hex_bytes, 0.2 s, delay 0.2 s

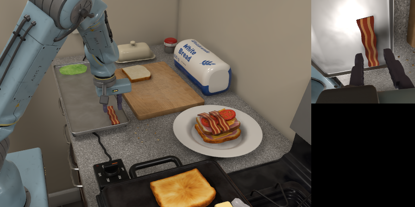R -147 573 902, 1 100 1, 95 -1 32, 34. Base. Camera 626, 1 52 85, 100 -1 0

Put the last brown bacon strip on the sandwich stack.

8067F880080080080086E800800800
